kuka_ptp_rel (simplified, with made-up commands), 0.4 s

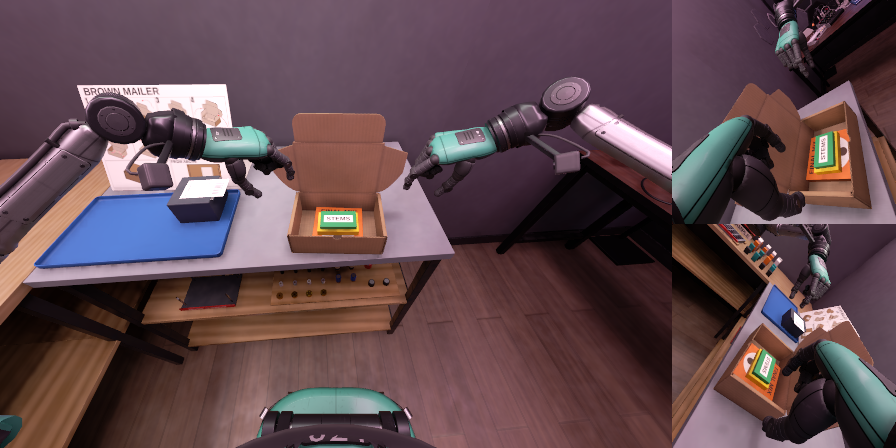R joints 71 63 -57 98 121 -68 -66, 500 -181 988, 13 24 -96, 0 97 24, 37, tips 15 11 125, 15 82 126, 6 43 74, -10 40 66, -21 39 60. L joints 48 56 -30 119 86 -62 -22, 484 121 1011, 22 -21 -95, -40 87 -29, 36, tips 15 -11 124, 15 -82 125, 6 -43 74, -10 -40 66, -21 -39 60. Torso joints 237. Base. Head 0 41. Camera 141 0 1286, 66 0 -75, 0 -100 0

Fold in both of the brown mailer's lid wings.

R: PTP_REL {A1 1.37, A2 -1.79, A3 2.13, A4 -2.58, A5 2.94, A6 -4.62, A7 -3.64}
R: GRIP(30.6)
R: SET_thumb({thumb_x -0.1, thumb_y 4.3, thumb_z -0.3})
R: SET_index({index_x 0.0, index_y -5.4, index_z -0.5})
L: PTP_REL {A1 1.16, A2 -3.01, A3 2.88, A4 -6.17, A5 12.79, A6 -5.89, A7 -21.17}
L: GRIP(30.4)
L: SET_thumb({thumb_x -0.1, thumb_y -2.9, thumb_z 0.1})
L: SET_index({index_x 0.0, index_y 0.7, index_z 0.0})
L: SET_middle({middle_x -0.5, middle_y 0.6, middle_z 0.4})
L: SET_little({little_x -0.2, little_y -1.1, little_z -0.1})
